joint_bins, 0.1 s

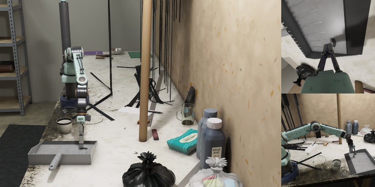R joints 79 71 0 52 7 34 100, 86 -595 46, -3 -39 -92, 7 92 -39, 0. Camera 228 -1937 686, 8 95 -31, 100 -8 0

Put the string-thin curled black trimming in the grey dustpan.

128 128 128 128 128 128 128 0
